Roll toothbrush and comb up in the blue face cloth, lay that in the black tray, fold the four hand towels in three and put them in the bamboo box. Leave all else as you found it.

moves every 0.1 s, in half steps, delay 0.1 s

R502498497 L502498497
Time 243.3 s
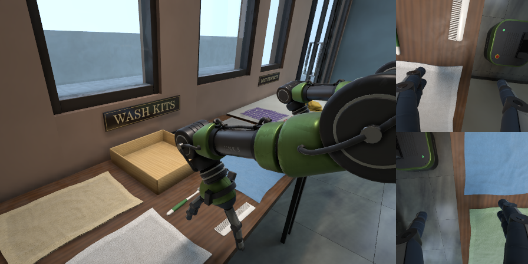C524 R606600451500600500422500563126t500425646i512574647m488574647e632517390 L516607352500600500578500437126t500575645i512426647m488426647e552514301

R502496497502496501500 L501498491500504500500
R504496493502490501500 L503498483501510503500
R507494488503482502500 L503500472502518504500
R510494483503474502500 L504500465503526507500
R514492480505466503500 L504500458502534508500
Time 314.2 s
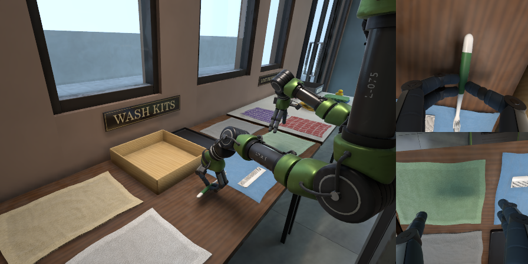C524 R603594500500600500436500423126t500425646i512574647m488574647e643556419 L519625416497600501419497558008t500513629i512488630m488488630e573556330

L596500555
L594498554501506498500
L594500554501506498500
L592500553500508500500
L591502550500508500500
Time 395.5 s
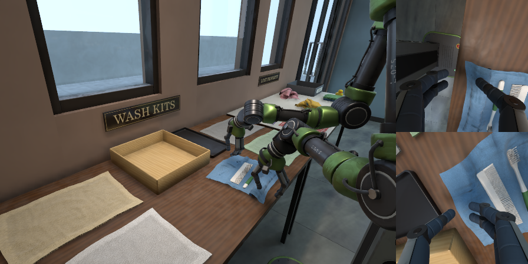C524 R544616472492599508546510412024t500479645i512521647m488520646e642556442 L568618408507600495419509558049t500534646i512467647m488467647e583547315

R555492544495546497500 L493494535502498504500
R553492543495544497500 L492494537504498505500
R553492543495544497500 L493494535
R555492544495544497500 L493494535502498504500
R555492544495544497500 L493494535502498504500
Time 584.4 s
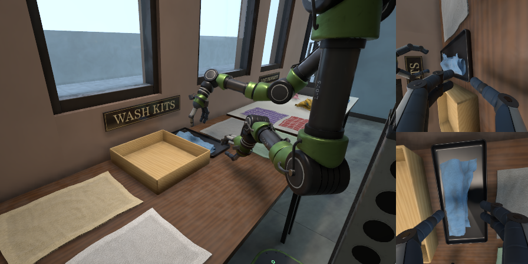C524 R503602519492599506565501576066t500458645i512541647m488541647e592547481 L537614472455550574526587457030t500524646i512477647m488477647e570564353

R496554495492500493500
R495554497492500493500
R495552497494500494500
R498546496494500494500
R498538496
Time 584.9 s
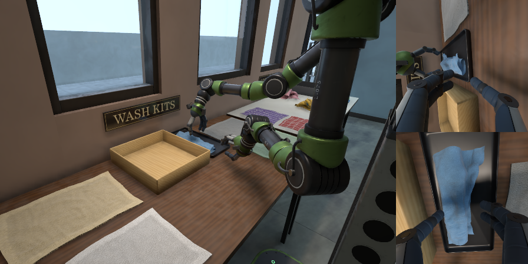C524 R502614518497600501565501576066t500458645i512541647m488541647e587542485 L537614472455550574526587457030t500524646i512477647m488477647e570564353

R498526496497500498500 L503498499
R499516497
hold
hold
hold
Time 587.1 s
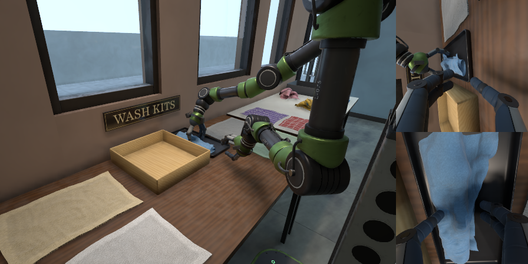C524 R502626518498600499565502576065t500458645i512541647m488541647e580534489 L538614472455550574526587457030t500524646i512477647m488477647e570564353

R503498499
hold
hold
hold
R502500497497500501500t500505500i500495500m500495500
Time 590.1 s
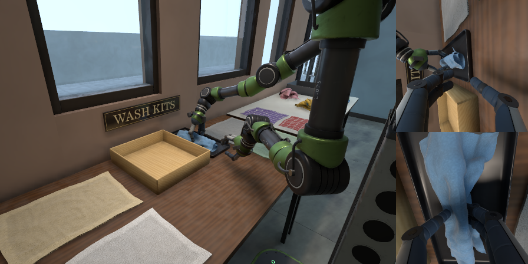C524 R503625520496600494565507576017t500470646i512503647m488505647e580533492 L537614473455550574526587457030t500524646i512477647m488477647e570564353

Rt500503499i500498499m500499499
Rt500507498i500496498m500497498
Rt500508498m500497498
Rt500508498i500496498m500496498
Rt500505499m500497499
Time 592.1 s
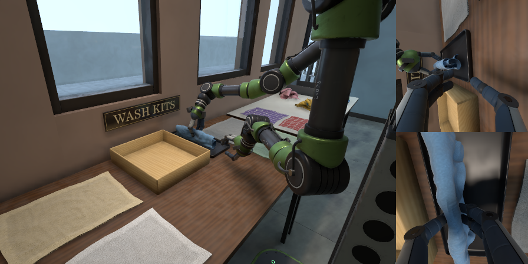C524 R501617518494599492565510576006t500477644i512499646m488500645e585539488 L537614473455550574526587457030t500524646i512477647m488477647e570564353

R491482483496500502500
R491482483498500503500
R490482485498500503500
R491484488
R493486491498500503500
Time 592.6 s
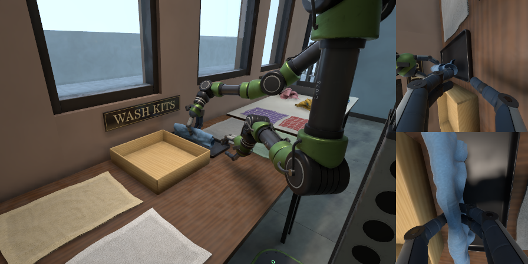C524 R499614514492599490564513576006t500477644i512499646m488500645e585540487 L537614473455550574526587457030t500524646i512477647m488477647e570564353

R495488492
R500492493
hold
hold
R501498498
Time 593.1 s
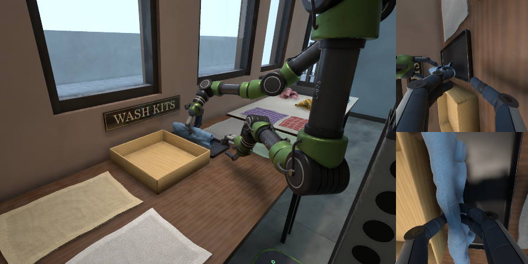C524 R498612513491599490564514575006t500477644i512499646m488500645e585540486 L537614473455550574526587457030t500524646i512477647m488477647e570564353

hold
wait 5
R501502498498500499500
R501506498497500501500
R499510497496500502500
R500512496495500504500
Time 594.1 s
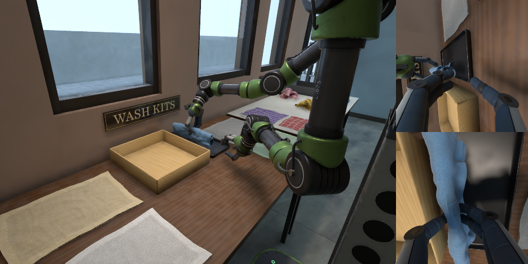C524 R498613513491599489564514575006t500477644i512499646m488500645e585539487 L537614473455550574526587457030t500524646i512477647m488477647e570564353

R500512496495500504500
R502512497495500504500
R503512499495500504500
R504512500
R505510503496500502500
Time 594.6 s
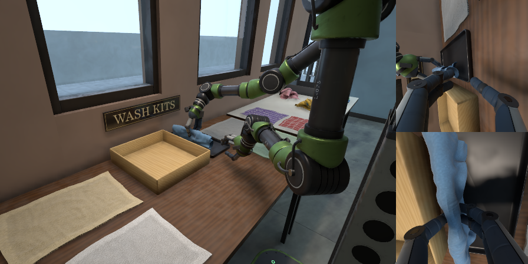C524 R498617513488598485564519575006t500477644i512499646m488500645e584538489 L537614473455550574526587457030t500524646i512477647m488477647e570564353

R504508505
R508506507
R510506506
R510504506
R511504509
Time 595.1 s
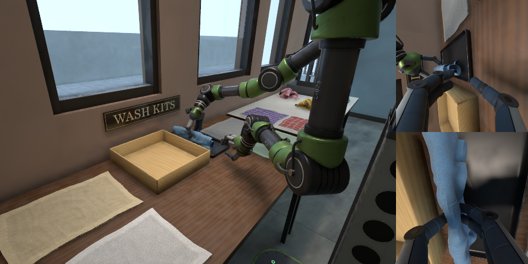C524 R498619514487598484563521574006t500477644i512499646m488500645e583537490 L537614473455550574526587457030t500524646i512477647m488477647e570564353

R511502509
R511502509
R509502508
R509502508
R509502508
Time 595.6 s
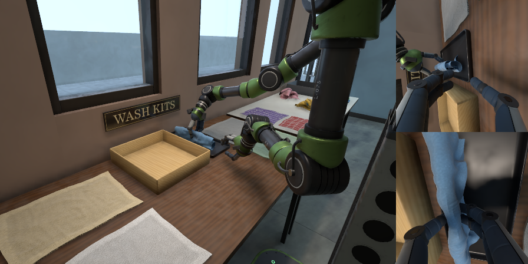C524 R500620516487598483563521574006t500477644i512499646m488500645e584536491 L537614473455550574526587457030t500524646i512477647m488477647e570564353

R511502509
R511502509501500498500
R511502509503500499500
R509500508504500498500
R509500508
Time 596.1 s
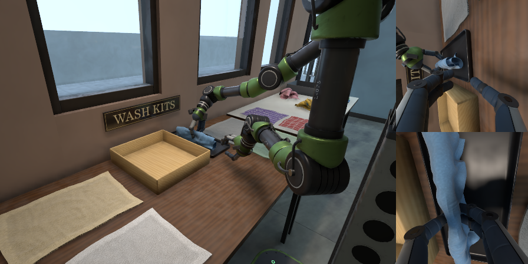C524 R502621519488598484563520575006t500477644i512499646m488500645e584536493 L537614473455550574526587457030t500524646i512477647m488477647e570564353

R509500508504500498500
R511502509
R511502509504500498500
R511502509
R509500508
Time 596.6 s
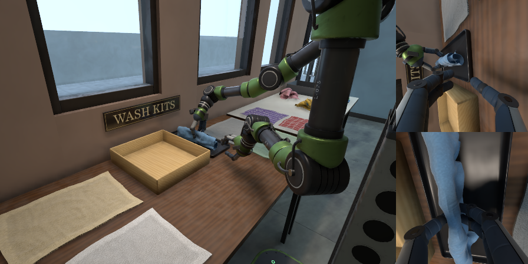C524 R504622521489599487564517575006t500477644i512499646m488500645e585536493 L537614473455550574526587457030t500524646i512477647m488477647e570564353

R509500508501500498500
hold
hold
R503498499
hold
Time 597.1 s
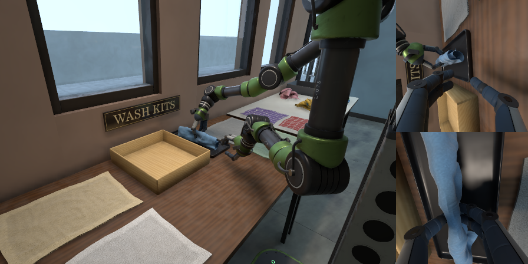C524 R505622523490599487564516575006t500477644i512499646m488500645e584535494 L537614473455550574526587457030t500524646i512477647m488477647e570564353

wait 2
R504498498
R504500500503500499500
R508502502
R507502504
R509502505503500499500
R509502508
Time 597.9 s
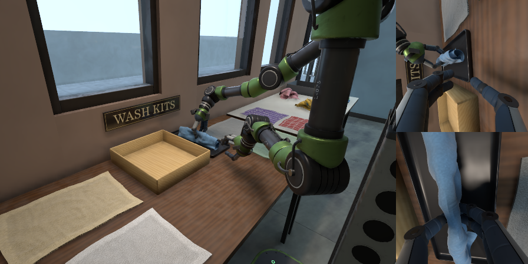C524 R506623523491599488564515575006t500477644i512499646m488500645e585536494 L537614473455550574526587457030t500524646i512477647m488477647e570564353

R511502509503500499500
R511504509503500499500
R510504506
R509504505504500498500
R509502505
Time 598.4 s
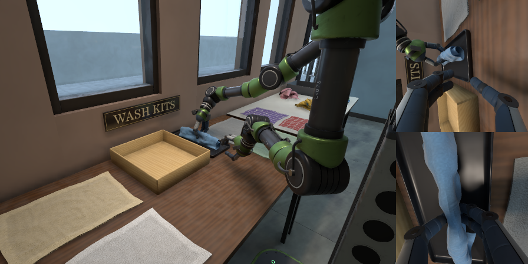C524 R508624526491599490564513576006t500477644i512499646m488500645e585536494 L537614473455550574526587457030t500524646i512477647m488477647e570564353

R507502504
hold
R503500499
hold
hold
hold
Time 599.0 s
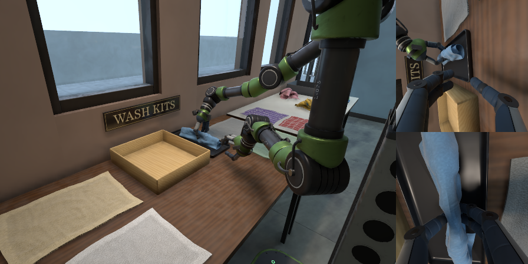C524 R509625527492599491564512576006t500477644i512499646m488500645e585535495 L537614473455550574526587457030t500524646i512477647m488477647e570564353

Rt500502500i500502500m500502500
Rt500497501i500516502m500516502
Rt500492501i500523501m500522501
Rt500491501i500528501m500526501
Ri500521500m500520500
hold
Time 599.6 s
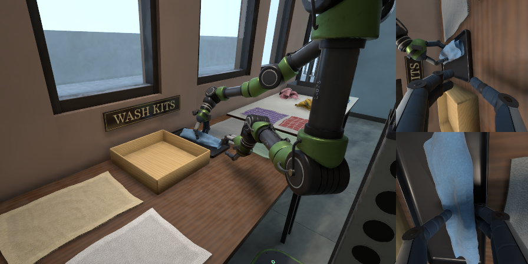C524 R509625527492599491564512576030t500471645i512518647m488518647e585535495 L537614473455550574526587457030t500524646i512477647m488477647e570564353

hold
hold
Ri500502500m500502500
R502496497m500501500
R500494496i500501500
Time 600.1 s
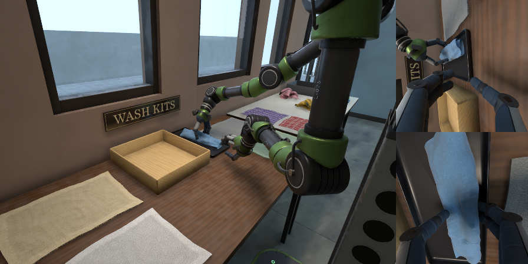C524 R509625526492599491564512576045t500468645i512531647m488531647e585535495 L537614473455550574526587457030t500524646i512477647m488477647e570564353

R497494493
R496492491
R496492491
R496492491
R496490491
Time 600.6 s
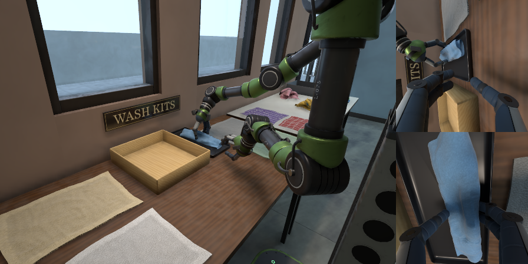C524 R508624525492599491564512576046t500468645i512531647m488531647e585536494 L537614473455550574526587457030t500524646i512477647m488477647e570564353

R496492491
R496492491498500499500
R496494491
R497494493
hold
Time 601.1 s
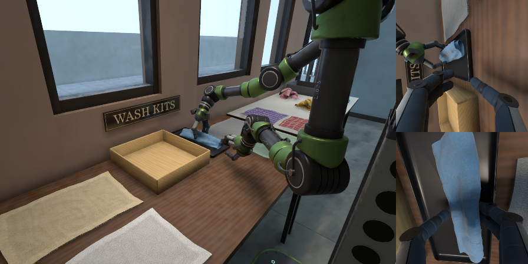C524 R506623524493599490564512576046t500468645i512531647m488531647e585536493 L537614473455550574526587457030t500524646i512477647m488477647e570564353

hold
R502496497
hold
hold
hold
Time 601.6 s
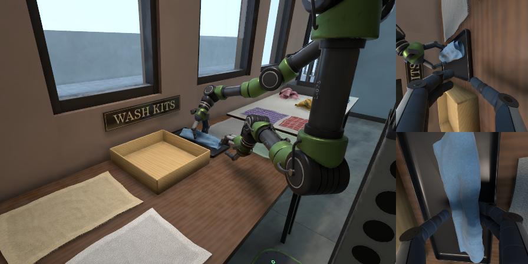C524 R506622523493599490564512576046t500468645i512531647m488531647e585536493 L537614473455550574526587457030t500524646i512477647m488477647e570564353

R503496499
R503492499
R503490502
R505488503
R505486503501500503500
R505482503
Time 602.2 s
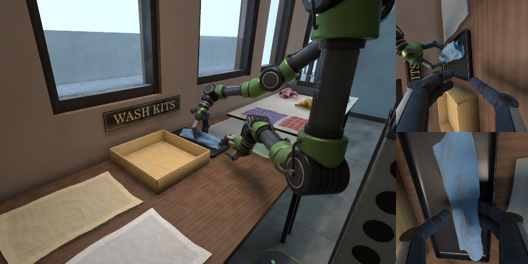C524 R507621524493599490564512576046t500468645i512531647m488531647e586537493 L537614473455550574526587457030t500524646i512477647m488477647e570564353

R505478503502500501500
R507474504
R507470504504500500500
R509466505506500501500
R509462505506500501500
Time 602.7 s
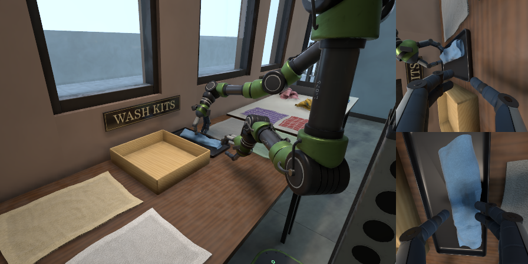C524 R507617525492599492564512576046t500468645i512531647m488531647e589540491 L537614473455550574526587457030t500524646i512477647m488477647e570564353

R510460503506500501500
R508454502510500503500
R510450499513502505500
R509446496516502507500
R510446494519502507500
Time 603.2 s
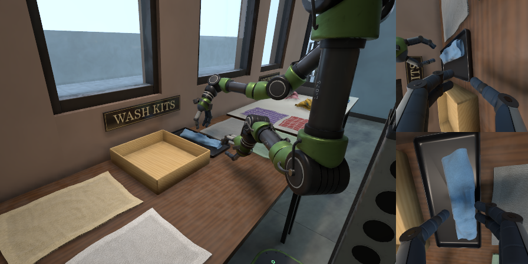C524 R509607526489599499564508576046t500468645i512531647m488531647e595547486 L537614473455550574526587457030t500524646i512477647m488477647e570564353

R510448494519500507500
R508452495515500506500
R507458497512500507500
R507466497509502505500
R505478499
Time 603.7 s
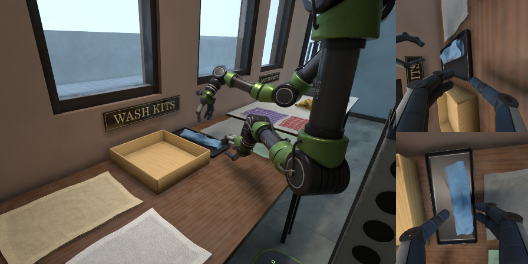C524 R511596526484598511564502576046t500468645i512531647m488531647e600551481 L537614473455550574526587457030t500524646i512477647m488477647e570564353

hold
hold
hold
R501498498 L501498498
R501488498e497488501 L501488498e499490502
R501472498e497472501 L501472498e499474502
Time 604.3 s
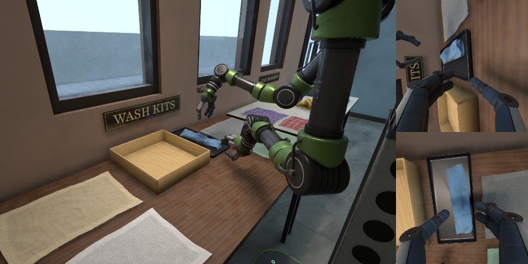C524 R511594526483598513565501576046t500468645i512531647m488531647e600551480 L537614473455550574526587457030t500524646i512477647m488477647e570564353

R501456498e497456501 L501456498e499458502
R501452498e497450501 L501454498e499452502
R501460498e499458502 L503462499e499460502
L503478499
hold
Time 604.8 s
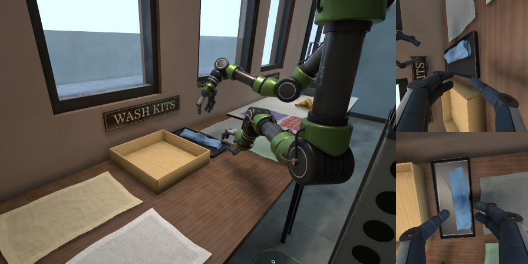C524 R511586526483598513565501576046t500468645i512531647m488531647e600543480 L537605473455550574526587457030t500524646i512477647m488477647e570555353

hold
hold
L501498498
R504498498
Rt500505500i500495500m500495500 Li500499500m500499500
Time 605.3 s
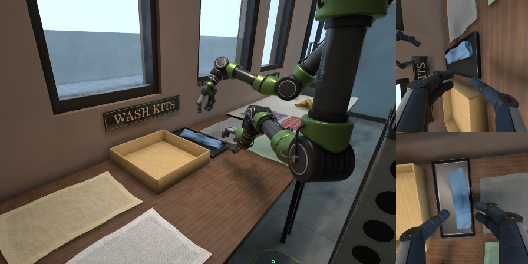C524 R511586526483598513565501576046t500468645i512531647m488531647e600543480 L537605473455550574526587457030t500524646i512477647m488477647e570555353

R507500500 L504496500500496496500
R510500503t500505500i500495500m500495500 L508494502498490492500
R513500505501498498500t500501500i500499500m500499500 L511492504498482485500
R515500506t500508498i500493499m500494499 L513490505495476481500
R518502509499500497500t500502500i500497500m500497500 L514490508495472476500
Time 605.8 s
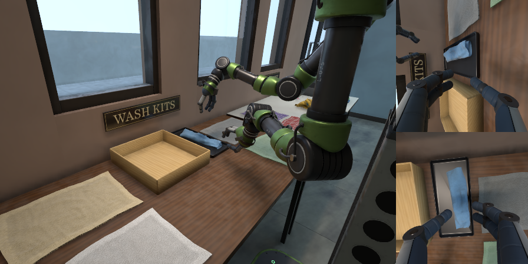C524 R512586527484598513565501576036t500473645i512526647m488526647e601543480 L539604473453553571534584458030t500524646i512476647m488476647e569555355

R520502510t500509497i500492498m500493498 L514488508495470474500
R520502510498500499500t500500501i500499500m500499500 L515488509494468471500
R523502509498498499500t500498501i500501500m500501500 L516488507495468469500
R523504509m500502501 L518486509495468469500
R522504511499500497500 L516488507494468471500
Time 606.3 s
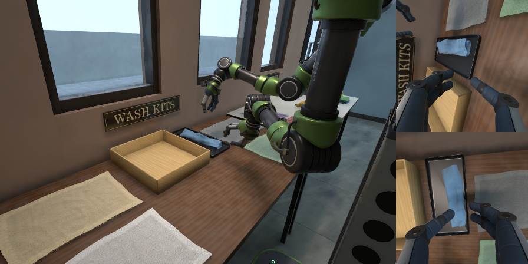C524 R517587529485598512564501577028t500477645i512522646m488522646e602544481 L542602475451566557559573466030t500524646i512476647m488476647e568556362

R522504511499500497500 L515486509494468471500
R522502511 L515488509494466471500
R523502509499498497500 L515488509496466472500
R523502509 L515488509496466472500
R523502509499500497500 L515488509494468471500
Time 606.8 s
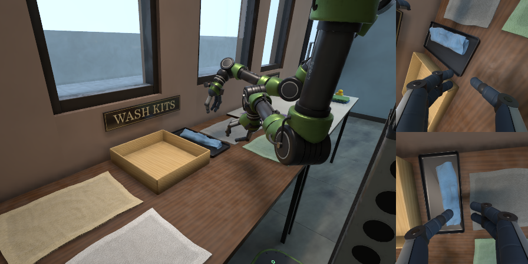C524 R521588532486598511564500577031t500475645i512523646m488523646e604544482 L545600477454579541581556482030t500524646i512476647m488476647e567556371

R523504509 L514488511494468471500
R522502511498500499500 L515490514496468472500
R522502511498500499500 L515490518498466473500
R520502510499498497500 L516492521498462476500
R521504508499498497500 L515492525499460478500
